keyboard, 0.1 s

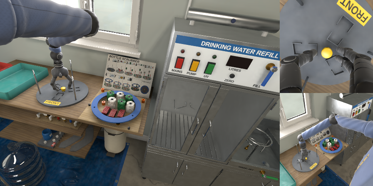R -526 705 1001, 0 100 -1, -92 0 -39, 60, tips 0 -41 177, 15 41 178, -15 40 178. Base. Camera 760, 7 57 82, 99 -11 0

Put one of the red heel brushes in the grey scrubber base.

> r11 x1 thumb 0 3 0 index 0 -3 0 middle 0 -3 0
